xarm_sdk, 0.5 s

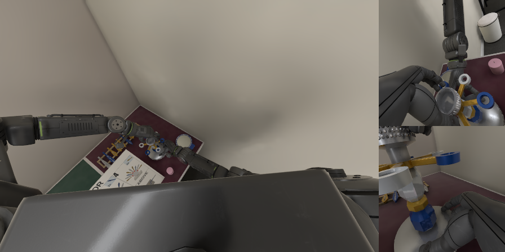R 389 149 26, -5 77 -64, 100 7 0, 47, tips 18 -1 105, 16 81 106, 5 37 61, -8 34 54, -18 33 49. L 387 174 170, 0 0 -100, -8 100 0, 55, tips 13 -5 105, 20 -73 106, 5 -73 106, -9 -33 55, -18 -33 50. Base. Head -5 61. Camera 117 -5 782, 48 -4 -87, -9 -100 0
right.set_servo_cartesian([388.9, 149.2, 26.1, 179.7, -50.3, 94.4])
right.set_gripper_position(496)
right.move_thumb(18.5, -0.7, 105.1)
right.move_index(15.8, 80.9, 105.6)
right.move_middle(5.2, 36.8, 61.4)
right.move_ring(-8.0, 34.4, 53.9)
right.move_little(-18.0, 33.4, 49.1)
left.set_servo_cartesian([387.2, 174.0, 169.8, -179.8, 0.1, -175.4])
left.set_gripper_position(583)
left.move_thumb(12.5, -5.4, 104.5)
left.move_index(20.0, -73.4, 105.6)
left.move_middle(5.2, -73.3, 105.6)
left.move_ring(-8.6, -33.5, 55.5)
left.move_little(-18.2, -33.0, 49.6)
base.move(0.0, 0.0, 0.0)
head.move(-4.9, 60.9)

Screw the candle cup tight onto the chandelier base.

right.set_servo_cartesian([387.5, 149.3, 21.0, 180.4, -49.8, 94.0])
right.set_gripper_position(492)
right.move_thumb(12.6, -1.4, 104.9)
right.move_index(12.8, 78.8, 105.6)
right.move_middle(5.2, 36.8, 60.6)
right.move_ring(-8.0, 34.4, 53.2)
right.move_little(-17.8, 33.4, 49.2)
left.set_servo_cartesian([387.6, 173.7, 168.9, -179.8, 0.1, -179.6])
left.set_gripper_position(425)
left.move_thumb(12.6, -12.5, 104.5)
left.move_index(20.0, -66.2, 105.6)
left.move_middle(5.1, -63.3, 105.7)
left.move_little(-18.0, -33.0, 49.6)
base.move(0.1, 0.0, 0.0)
